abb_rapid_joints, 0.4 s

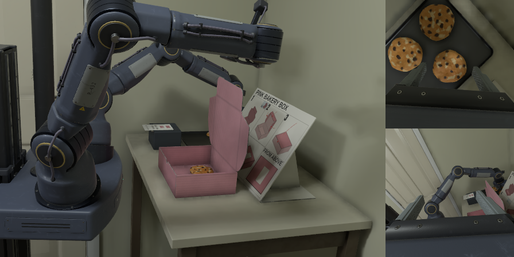R joints 15 23 26 80 55 95 102, 415 -55 483, -34 94 -8, 90 30 -33, 110. L joints 33 53 8 54 -42 50 43, 606 559 51, 20 27 -94, 80 -60 0, 97. Torso joints 552. Base. Camera 278 -1165 587, 8 95 -29, 100 -6 6
T_ROB_R: MoveAbsJ [15.2,22.8,26.4,79.9,55.2,95.2,102.5], vmax, fine, tool0;
T_ROB_R: g_MoveTo 110.0;
T_ROB_L: MoveAbsJ [32.6,53.4,8.3,54.0,-41.8,49.6,42.7], vmax, fine, tool0;
T_ROB_L: g_MoveTo 97.3;
Set_torso [551.5];
Set_base [0.0,0.0,0.0];

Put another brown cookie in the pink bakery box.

T_ROB_R: MoveAbsJ [15.2,22.8,26.4,80.1,55.2,95.2,102.4], vmax, fine, tool0;
T_ROB_L: MoveAbsJ [34.2,57.9,9.6,51.1,-43.8,47.8,43.0], vmax, fine, tool0;
Set_base [0.0,0.1,0.0];
